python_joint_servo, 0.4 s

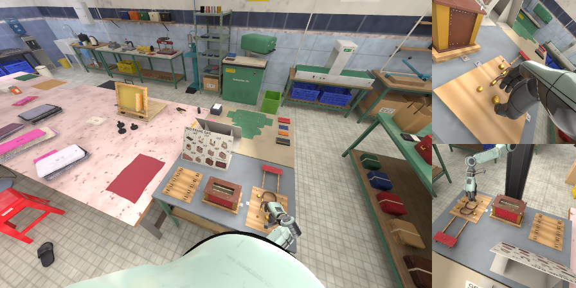R joints 32 2 84 31 -64 -59, 520 -152 49, 0 0 -100, 95 31 0, 42, tips 20 26 149, 31 87 150, 9 87 150, -13 48 80. Torso joints 837. Base. Head 23 46. Camera 104 32 1011, 64 27 -72, 39 -92 0
arm.servo_j([0.566, 0.036, 1.468, 0.543, -1.121, -1.031])
arm.gripper.move(0.042)
arm.move_thumb(0.020, 0.026, 0.149)
arm.move_index(0.031, 0.087, 0.150)
arm.move_middle(0.009, 0.087, 0.150)
arm.move_ring(-0.013, 0.048, 0.080)
torso.move(0.837)
base.move(0.000, 0.000, 0.000)
head.move(0.401, 0.798)

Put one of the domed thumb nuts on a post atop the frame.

arm.servo_j([0.567, 0.034, 1.454, 0.550, -1.103, -1.041])
arm.gripper.move(0.043)
arm.move_thumb(0.020, 0.025, 0.149)
arm.move_middle(0.008, 0.086, 0.150)
arm.move_ring(-0.013, 0.048, 0.079)
